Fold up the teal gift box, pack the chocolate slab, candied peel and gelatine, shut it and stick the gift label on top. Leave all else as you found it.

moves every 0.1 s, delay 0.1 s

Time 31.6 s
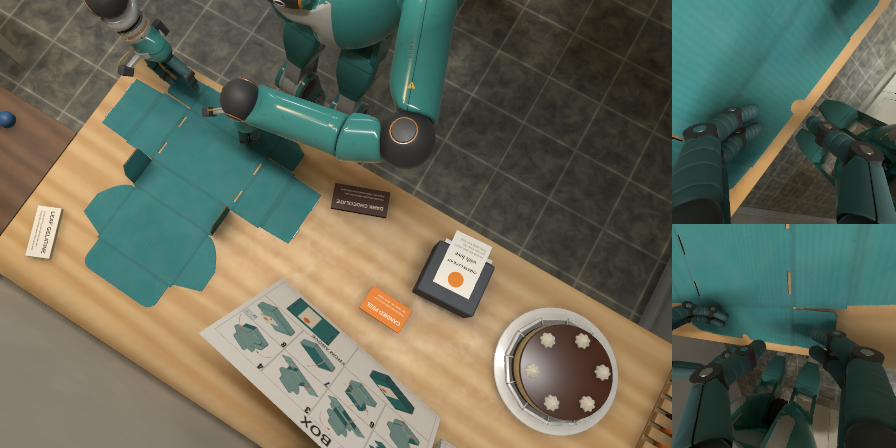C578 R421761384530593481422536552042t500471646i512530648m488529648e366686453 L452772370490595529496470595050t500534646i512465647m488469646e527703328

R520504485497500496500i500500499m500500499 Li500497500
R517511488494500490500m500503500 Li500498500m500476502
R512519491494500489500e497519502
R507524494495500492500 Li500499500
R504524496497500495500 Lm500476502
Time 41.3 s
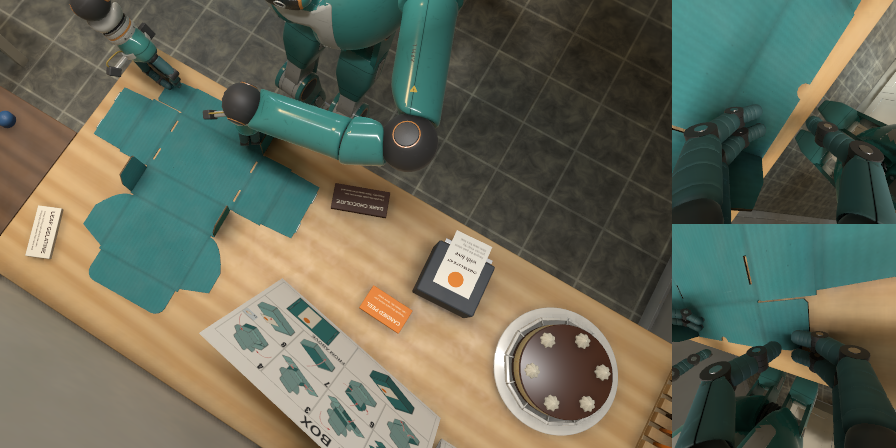C578 R408773391542586472428550548024t500478644i512519644m488520644e362694473 L453773369489595530496470595046t500533646i512468646m488472645e528704328

Rt500493502i500514503m500510502 Lm500483503
R499502500i500514503m500510502 Lm500482503
R498496500i500515503m500511502
R496491500501499500500i500516503m500511503 Lm500481503
R488491494500495500500i500514502m500503501e501495496 Li500496502m500480503
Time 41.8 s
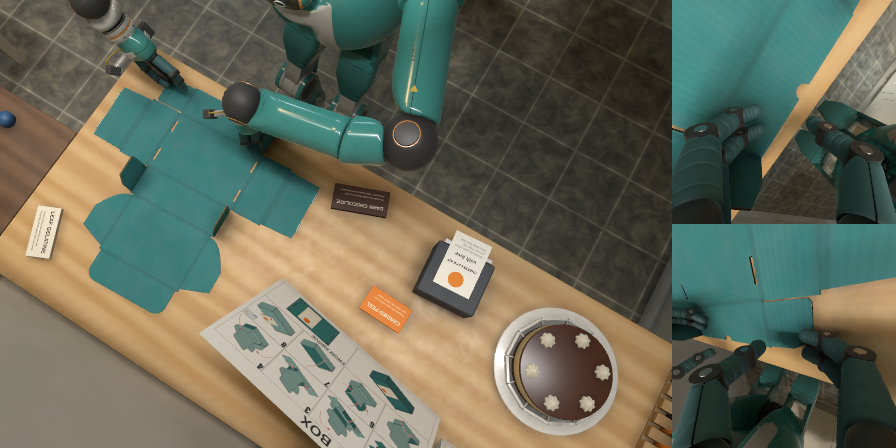C578 R408771392542587473428550548043t500471645i512530647m488531647e362693473 L453773369489595530496469595047t500533646i512467647m488471646e528704328

R480496488500491500500m500498500 Lm500479503
R484505490500493500500i500496499m500496499 Lm500479503
R494513495i500492499 Li500497501m500478502
R499510498i500492499
R500506499i500497500 Lm500477502
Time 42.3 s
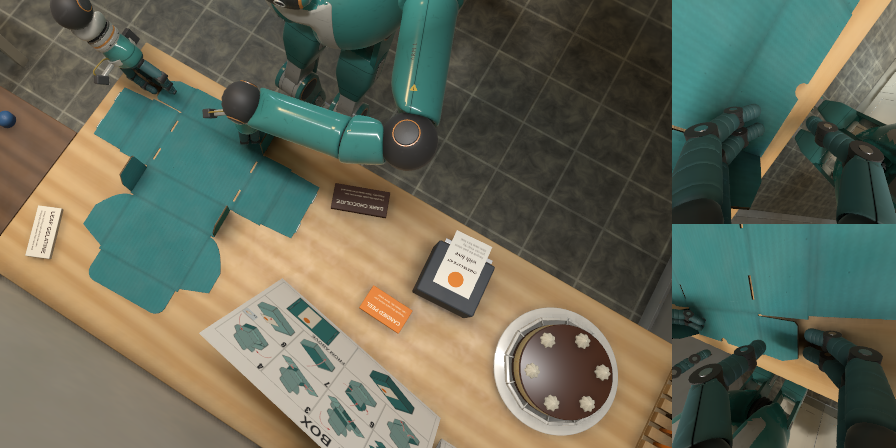C578 R402773388544587476424550541039t500471645i512527646m488527646e362695470 L453773370489595530496470595048t500533646i512466647m488470646e528704328

Li500498501m500477502
Lm500476502
Ri500501501
R505503497i500502501m500503501 Lm500475502
R509502495i500503502 Li500499500
R511502495m500504502 Lm500474501
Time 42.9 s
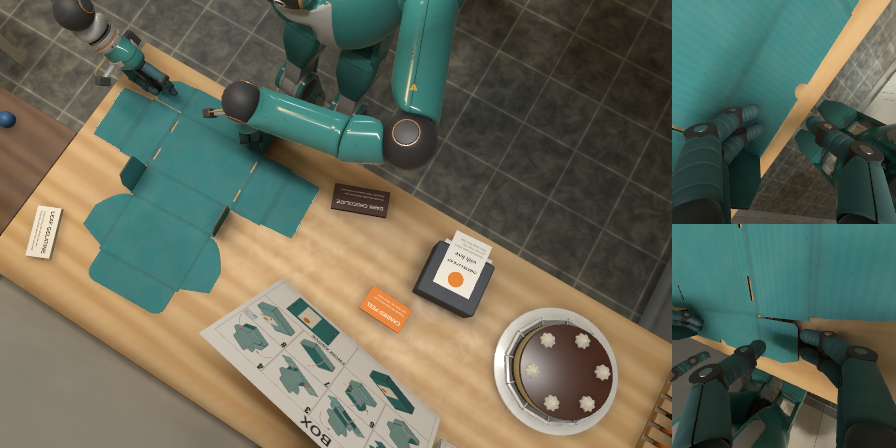C578 R403773388543587476424550541038t500471645i512526646m488527646e362695469 L453772370490595530496470595048t500533646i512466647m488470646e528704328

R511502495i500503502
R510503495 Lm500473501
R509503496 Li500501500
R508499497 Lm500473501
R508494497i500497500m500497500
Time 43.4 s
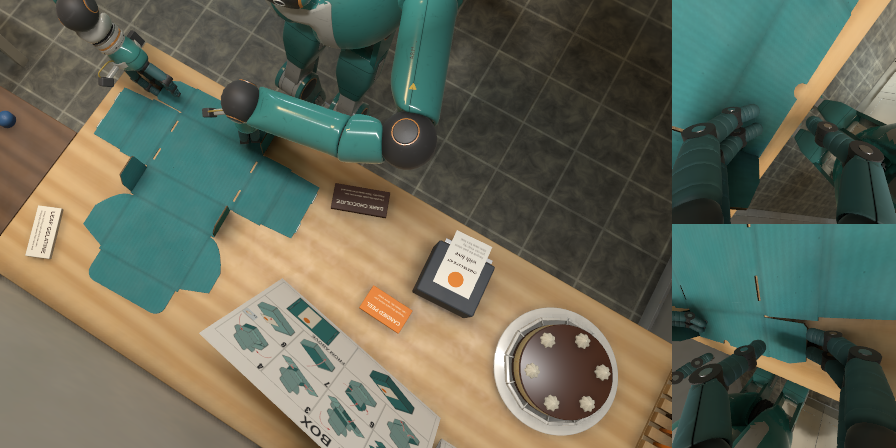C578 R405772387542587476423548542045t500471645i512533648m488533647e362694467 L452773370490595530496469595049t500533646i512466646m488469646e528704328

R509487496i500494500m500495500 Li500502501
R510482495500500499500i500491499m500492499 Lm500472502
R514481493501500502500i500489499m500490499
R518482491503500505500i500489498m500489499 Li500501500m500471502
R520484489505500508500i500493498m500493499
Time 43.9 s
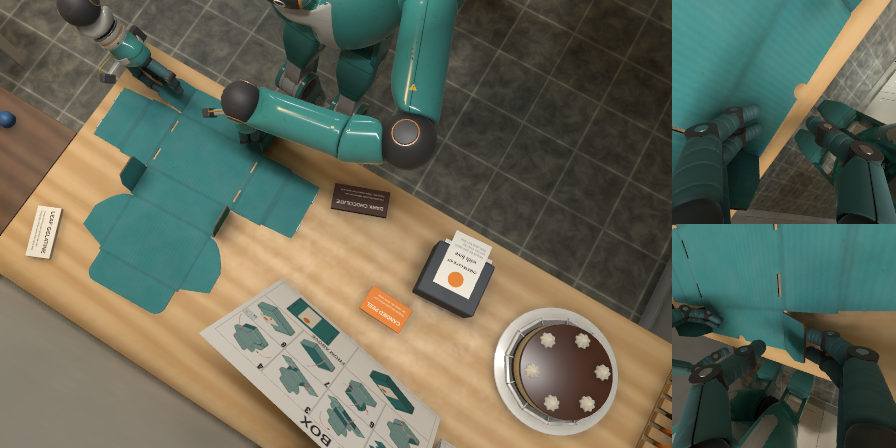C578 R410763384539589478421545543039t500471646i512527647m488528647e363690464 L453773370490595530496469595048t500533646i512467647m488469646e528704328

R522488487505500509500e509483468
R524492486504500507500
R525496486i500499500m500499499 Lm500470502
R523504487498500496500m500500499 Lm500470501
R519511489495500491500i500501500
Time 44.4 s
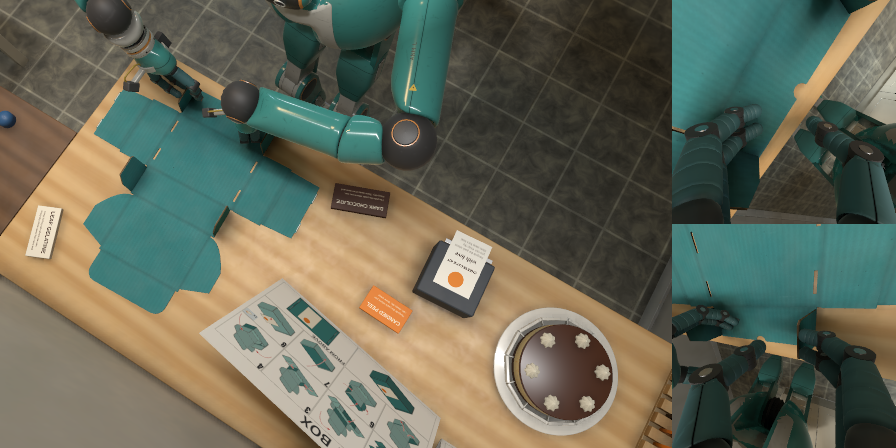C578 R423760377533593482419537544036t500471646i512524646m488524646e367686449 L453772370490595530496469595048t500533646i512468647m488468646e528704328

R512520492495500489500i500502500m500502500
R507525495495500491500m500503501
R504524497497500495500i500503501m500503501
R501517498t500497500i500507501m500506501
R492494501t500488500i500514500m500516500 Lm500470501
